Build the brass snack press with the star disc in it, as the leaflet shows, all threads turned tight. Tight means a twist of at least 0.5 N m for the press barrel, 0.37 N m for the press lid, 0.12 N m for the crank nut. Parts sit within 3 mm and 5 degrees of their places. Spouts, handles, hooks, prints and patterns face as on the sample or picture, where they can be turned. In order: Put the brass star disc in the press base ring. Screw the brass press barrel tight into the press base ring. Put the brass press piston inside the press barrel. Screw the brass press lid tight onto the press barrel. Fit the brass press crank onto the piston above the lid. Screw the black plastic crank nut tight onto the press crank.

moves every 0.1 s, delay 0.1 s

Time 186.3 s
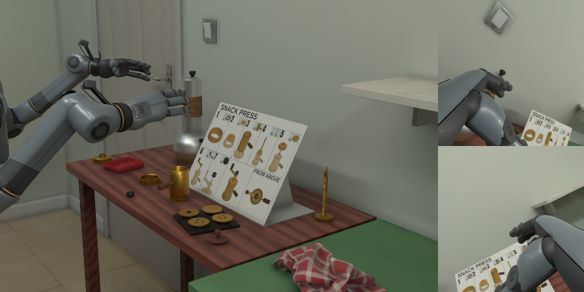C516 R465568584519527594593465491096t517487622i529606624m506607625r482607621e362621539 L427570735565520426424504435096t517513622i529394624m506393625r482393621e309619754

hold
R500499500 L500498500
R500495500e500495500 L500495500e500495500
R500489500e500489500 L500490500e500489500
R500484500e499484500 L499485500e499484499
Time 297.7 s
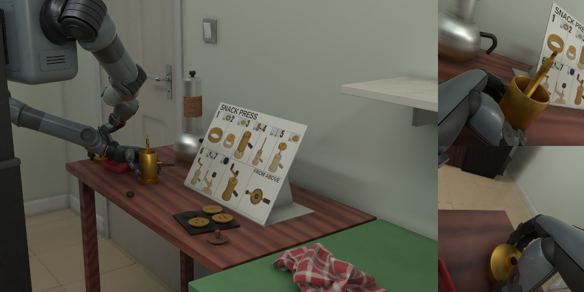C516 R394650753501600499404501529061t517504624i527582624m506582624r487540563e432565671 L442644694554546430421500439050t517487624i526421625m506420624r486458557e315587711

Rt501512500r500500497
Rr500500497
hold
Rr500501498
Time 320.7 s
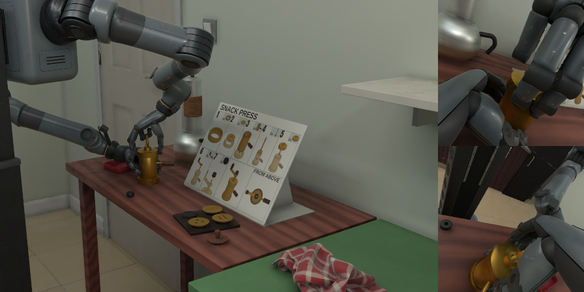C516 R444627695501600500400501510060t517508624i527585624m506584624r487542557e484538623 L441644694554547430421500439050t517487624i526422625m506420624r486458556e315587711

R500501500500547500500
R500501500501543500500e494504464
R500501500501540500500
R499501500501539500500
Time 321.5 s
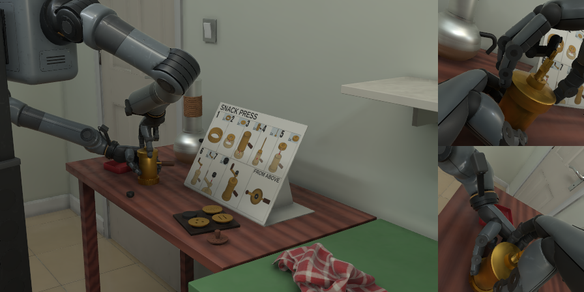C516 R444628694500600499482502598060t516508624i527584624m506584624r487542557e474549591 L441644694554547430421500439050t517487624i526422625m506420624r486458556e315587711

R500501501501552499500
R500501501500552499500
R501501500500551499500e446546512
R501501500500551498500
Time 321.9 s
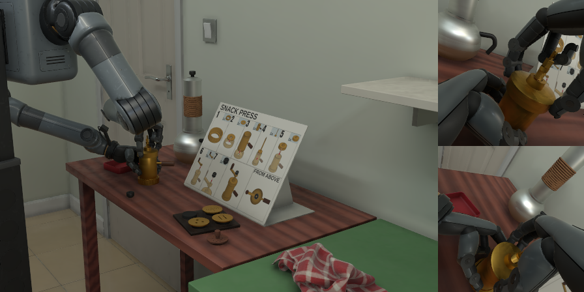C516 R443628694499600499561501579060t516508624i527584624m506583624r487542557e446576586 L441644694554547430421500439050t517487624i526422625m506420624r486458556e315587711

R500501500499552498500e449536531
R500500500499552499500
R500500500499551499500
R500500500499543499500e463516539
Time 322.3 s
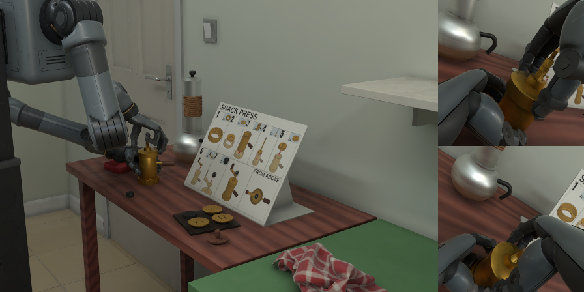C516 R443628694500600499597500524060t517508624i527584624m506583624r487542557e430587596 L442644694554547430421500439050t517487624i526422625m506420624r486458556e315587711

R499500500499534499500e479508532
R499500500500520499500
hold
R500500500499501500500
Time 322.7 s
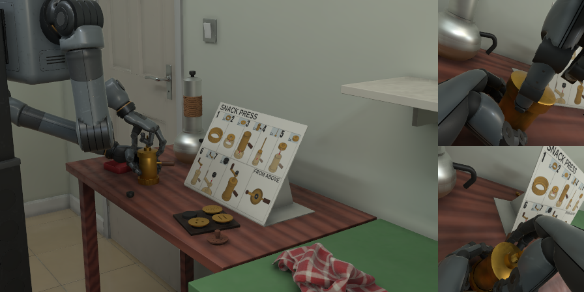C516 R443628694501600499599499483060t517508624i527584624m506584624r487542557e419591609 L441644694554547430421500439050t517487624i526422625m506420624r486458556e315587711

R500500500499500500500
Rt501517499i500492500m500493499r500501499
Rt500507500i500497500m500497500
Rt500499500i500501500m500501500r500499500
Rt500499500i500501500m500501500r500499501
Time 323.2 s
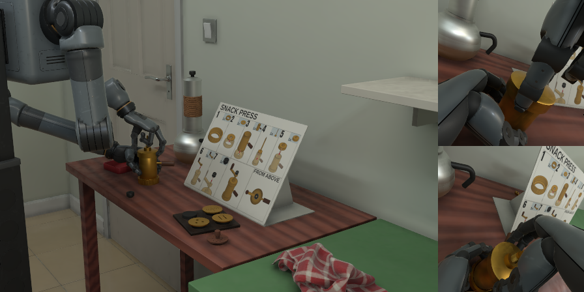C516 R443628694500600499598500483062t516507624i527585624m506584625r486542556e419591609 L441644694554547430421500439050t517487624i526422625m506420624r486458556e315587711

Rt500499500i500502500m500502500
R500499501500490500500t500498500i500502500m500502500 Lt506457488i499523495m499522494
R500499501500479500500t500496500i500505500m500505500e520496482
R500499500500466500500t500493500i501507500m500507500r500499504
R500499500500455500500t500496500m500506500r500498506
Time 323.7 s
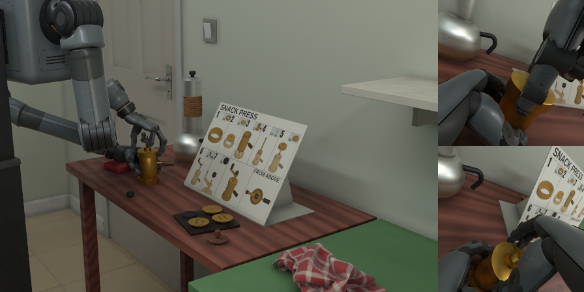C516 R443628694500600498600500497068t516504624i527589624m506588625r487542557e422591606 L441644695554547430421500439050t517487624i526422625m506420624r486458556e315587711

R500500500500450500500r500498506e547475461
R500500500500449500500r500500505
R500499501501449500500
R499499501501449501500r500500502e551457479
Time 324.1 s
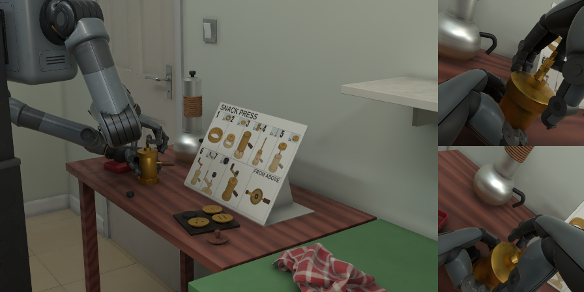C516 R444629694501600498579500562077t516500624i528594624m506593625r487540564e441581591 L441644695554547430420500439050t517487624i526422625m506420624r486458556e315587711

R499499500500448501500
R500499500500448500500r500500501
R499499501501449501500
R500499501500449501500
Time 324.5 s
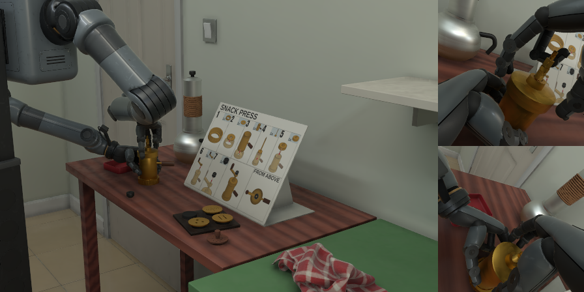C516 R443628694502600498514502599077t516500624i528594624m506593625r487540566e462562586 L442644694554547430421500439050t517487624i526422625m506420624r486458556e315587711

R501499501500453501500
R502498501500459501500
R502499500500462501500
R501499500500462500500
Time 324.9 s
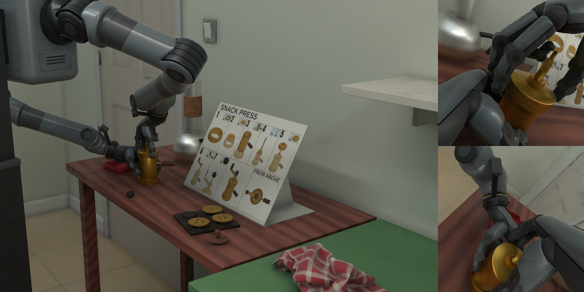C516 R444628695502600499449501586077t516500624i528594624m506593625r487540567e480541598 L442644695554547430421500439050t517487624i526422625m506420624r486458556e315587711

R501499500500462500500
R499499501499459500500
R498499501499454501500
R498499501499450501500
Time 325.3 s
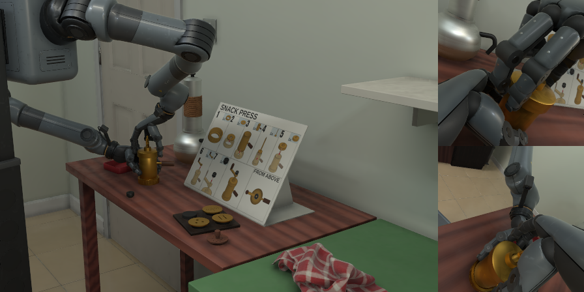C516 R444628695502600500411502546077t516500624i528594624m506593625r487540567e485533613 L442644695554547430421500439050t517487624i526422625m506420624r486458556e315587711

R499499501500448501500
R499499500500448500500
R499498501499448500500
R499499500499448499500e490502544
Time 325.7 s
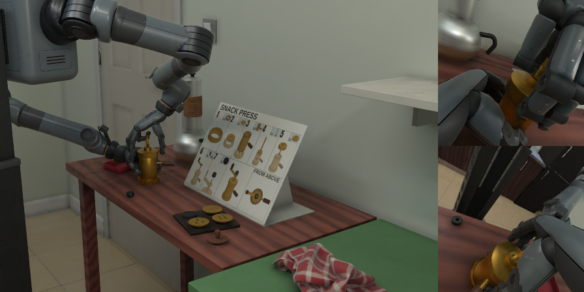C516 R444627695501600501404501474077t516500624i528594624m506593625r487540567e483537629 L442644695554547430421500439050t517487624i526422625m506420624r486458556e315587711

R500500501499448499500
R500499501499448499500
R500499500500448499500
R500499500500448499500e489494528
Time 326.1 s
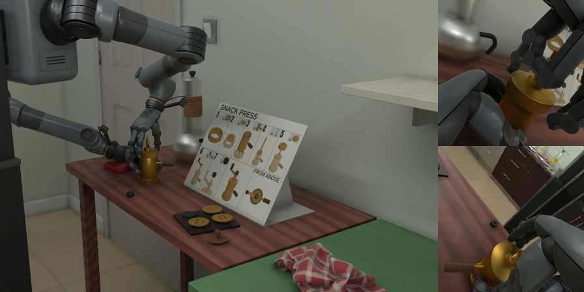C516 R443627695500600501448501415077t516500624i528594624m506593625r487540567e479538645 L442644695554547430421500439050t517487624i526422625m506420624r486458556e314588711

R500500500499448499500
R500500501499449499500
R500500501500449500500
R500499501500453500500
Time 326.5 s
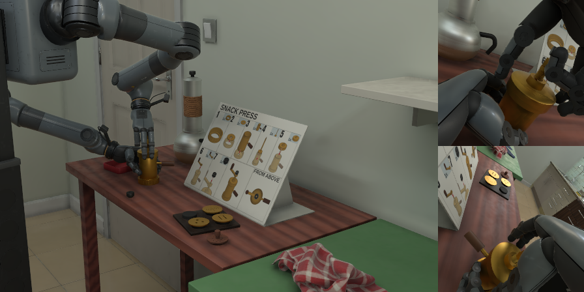C516 R444627695500600500521500402077t516500624i528594624m506593625r487540567e475536655 L442644695554547430421500439050t518487624i526422625m506420624r486458556e315587711

R499499500500462499500
R500499500500475499500
R500500500500488500500
hold
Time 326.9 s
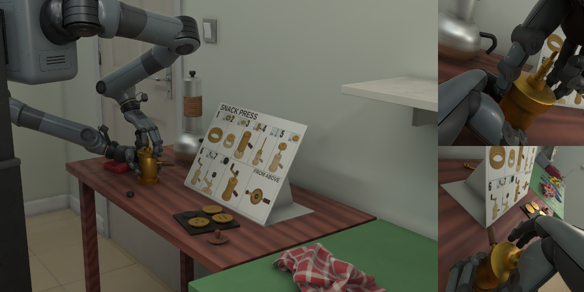C516 R444627695501600500570499429077t516500624i528594624m506593625r487540567e474532658 L441644695554547430421500439050t518487624i526422625m506420624r486458556e315587711

hold
hold
Rt500504500i499494500m500495500 Lt504457487i499523494m499522493
hold
Rt500504500i499494500m500495500
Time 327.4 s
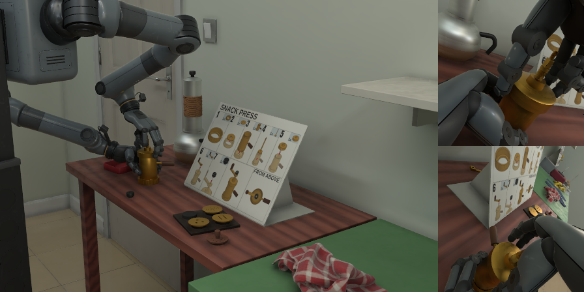C516 R444627695501600500573500431075t516501624i528592624m506592625r487540567e474532658 L442644695554547430421500439050t517487624i526422625m506420624r486458556e315587711

Rt500504500i499494500m500495500 Li499523495m499521494
Rt500504500i499494500m500495500
Rt500504500i499494500m500495500
Rt501500500i500499500m500499500
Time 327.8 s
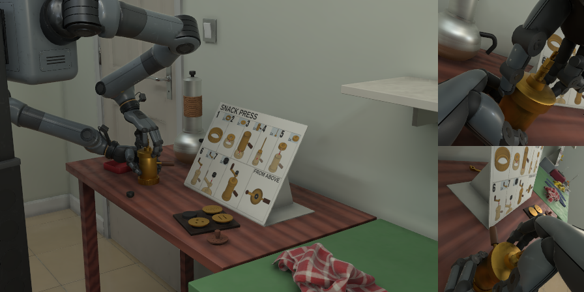C516 R444627695501600500572499431063t517505624i527584625m506585625r487540567e474532658 L442644694554547430421500439050t517487624i526422625m506420624r486458556e315587711

Rt501515500i499493500m500494499r500500499
Rt502532496i499485499m500486497r500500497
Rt503545490i498478497m500479495
Rt503543490i498478497r500500497
Rt503544489i498476496m500477494r500500497
Rt504543489r500500497
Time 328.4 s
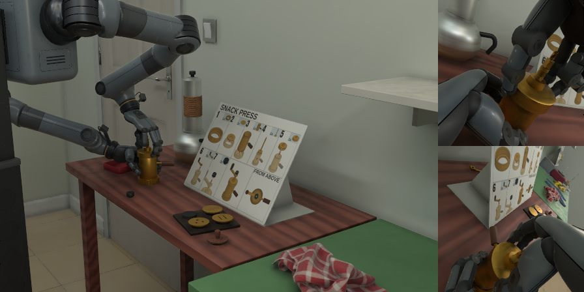C516 R444627695501600500572500431059t516509624i527584625m506584624r487540564e474532658 L442644694554547430421500439050t517487624i526422625m506420624r486458556e315587711

Rr500500497
R500500499500505500500
R500500499500516500500i498476496r500501497
R500501499500529500500e500506497
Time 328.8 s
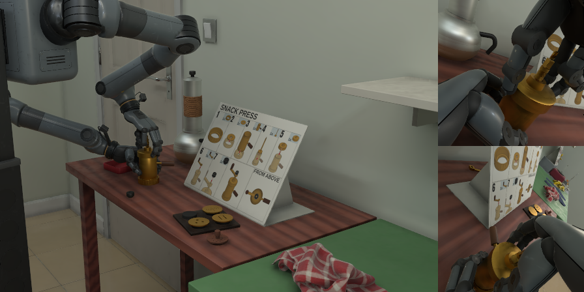C516 R444627695501600500568500427059t516509624i527583625m506584624r487540560e474533657 L442644694554547430421500439050t517487624i526422625m506420624r486458556e315587711

R500501499500541500500
R499501499500549500500r500501499
R499501500500551500500
R499501500500551500500e507506483
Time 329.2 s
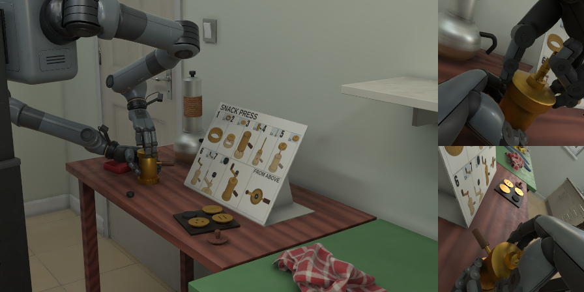C516 R444627695501600500522500402059t516508624i527583624m506584624r487542557e475536655 L442644694554547430421500439050t517487624i526422625m506420624r486458556e315587711

R499501500501551501500
R499501500501551501500
R499501500500551501500
R499501500500551500500e511499467
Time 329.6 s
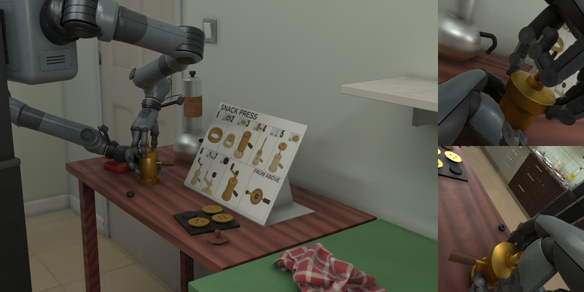C516 R444627695501600500448501414059t516508624i527583624m506584624r487542557e478539645 L441644694554547430421500439050t517487624i526422625m506420624r486458556e315587711

R499501501501551500500
R499501501501551500500
R500501501501551500500e508493458
R500501501501550500500
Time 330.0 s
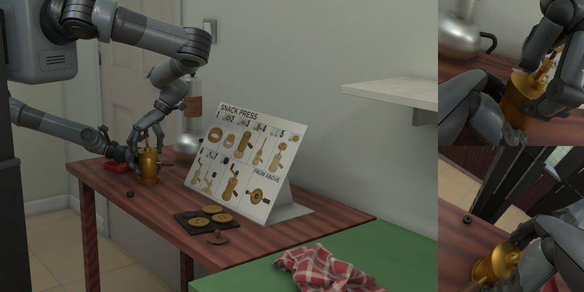C516 R444627695501600500403501474059t516508624i527583624m506583624r487542557e483538629 L441644695554547430421500439050t517487624i526422625m506420624r486458556e315587711

R500501501501550500500
R501501501501549500500
R501501501501544500500
R501501501501540500500e493507465
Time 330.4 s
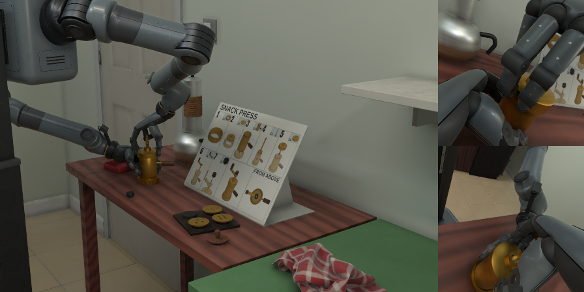C516 R444628695501600499415501553059t516508624i527583624m506584624r487542557e484534610 L441644695554547430421500439050t517487624i526422625m506420624r486458556e315587711

R500501501501539500500
R500501501501538499500
R500501501501537499500
R500501501501534499500
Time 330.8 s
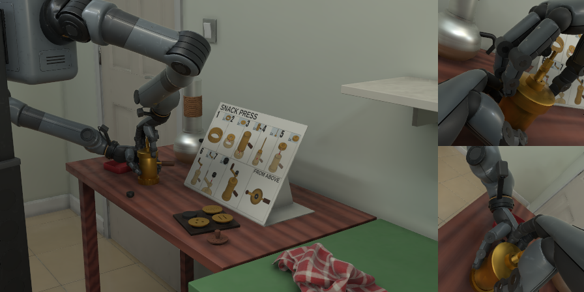C516 R444628695501600499451501587059t516508624i527583624m506583624r487542557e480541598 L442644695554547430421500439050t517487624i526422625m506420624r486458556e315587711

R501501501501529499500
R501500501501523499500
R501500500500517499500t506544489m500478495r500501499
R501500501500509499500
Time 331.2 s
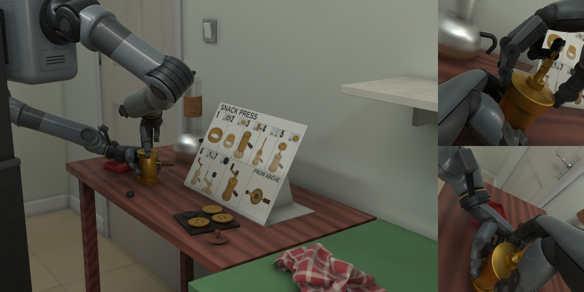C516 R444628694500600499492501600059t515508624i527583624m506584624r487542557e469554588 L442644695554547430421500439050t517487624i526422625m506420624r486458556e315587711

hold
hold
R501500500500510499500
R500501500500520500500
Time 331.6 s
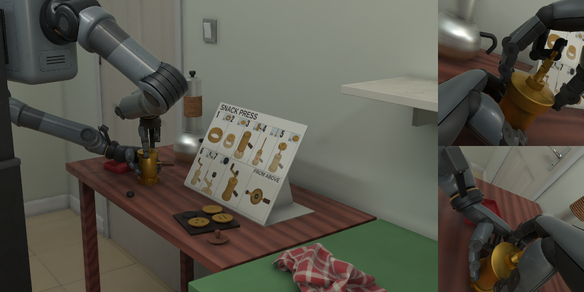C516 R444628694501600499500501600059t516508624i527583624m506583624r486543556e467557587 L442644695554547430421500439050t517487624i526422625m506420624r486458556e315587711

R500500500500524500500
R500500500500524499500
R500501500500521499500
R500500500500515500500
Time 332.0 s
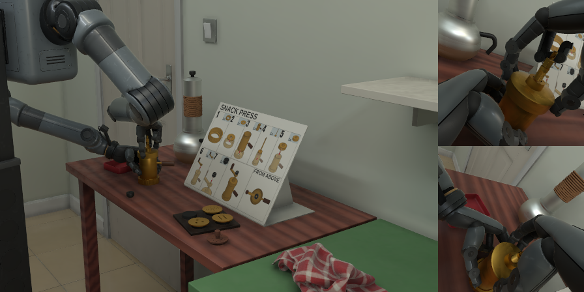C516 R444629694501600499532501595059t517508624i527583624m506583624r486543556e457567585 L442644695554547430421500439050t517487624i526422625m506420624r486458556e315587711

R500500500500508500500
hold
hold
R500500500500510500500
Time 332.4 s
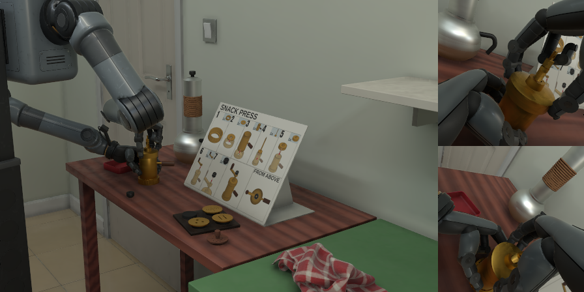C516 R443629694501600499545501589059t517508624i527583624m506583624r486543556e452571585 L442644695554547430421500439050t517487624i526422625m506420624r486458556e315587711

R500500500500520500500
R500500500500525500500
R500500500500524500500e477519511
R500500500500520499500
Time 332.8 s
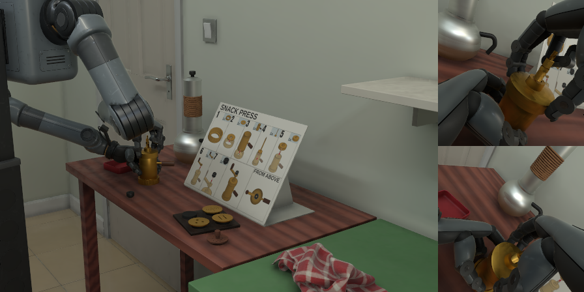C516 R443629694501600499565501576059t517508624i527583624m506583624r486543556e445577587 L442644695554547430421500439050t517487624i526422625m506420624r486458556e315587711

R500500500500515499500
R500500500500508500500
R500500500500503500500
Lt506457488i499523495m499522494
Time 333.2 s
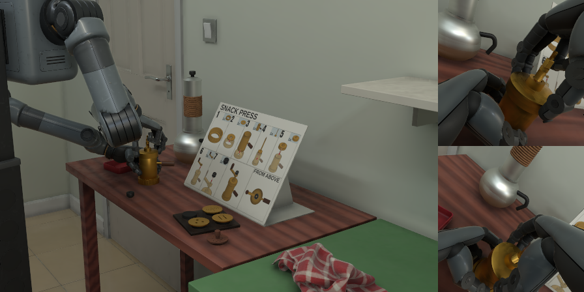C516 R443629694501600499580500560059t517508624i527583624m506583624r486543556e439582591 L442644695554547430421500439050t517487624i526422625m506420624r486458556e315587711

hold
R500500500500501500500
R500500500500510500500
R500500500500520500500
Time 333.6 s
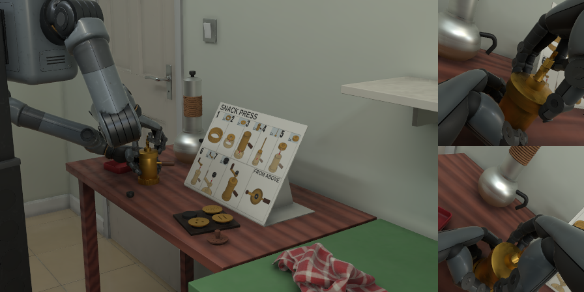C516 R443629694501600499582500557059t517508624i527583624m506583624r486543556e438582591 L442644695554547430420500439050t517487624i526422625m506420624r486458556e315587711

R500500500500524500500e479513517
R500500500500524500500
R500500500500520500500
R500500500500515500500
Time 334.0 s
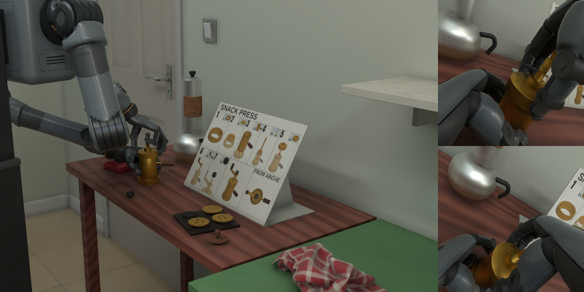C516 R443629694500600499596500527059t516508624i527583624m506583624r486543556e430587597 L442644695554547430420500439050t517487624i526422625m506420624r486458556e315587711

R500500500500508500500
hold
hold
R500500499500509500500
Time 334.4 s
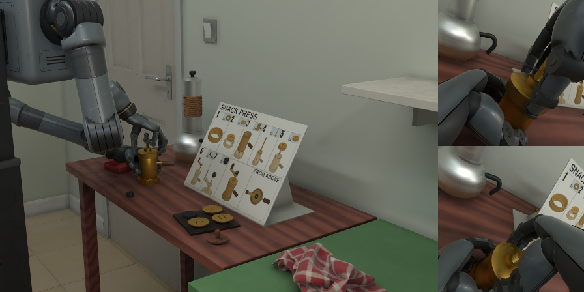C516 R443629694500600499599500517059t516508624i527583624m506584624r486543556e426589601 L442644695554547430420500439050t517487624i526422625m506420624r486458556e315587711

R500500499500517500500
R500500500500521500500e485505518
R499500500500520500500
R499500499500517500500
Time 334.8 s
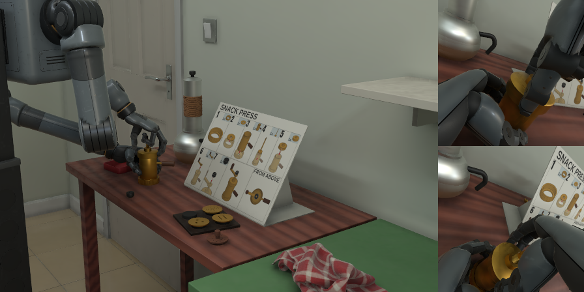C516 R443629694501600499600499491058t514508623i527583624m506584625r486543556e420591607 L442644694553547429420500440050t517487624i526422625m506420625r486458556e315587711

R500500499499513500500
R499500499499507500500
R499500499500503500500
Rt509544489
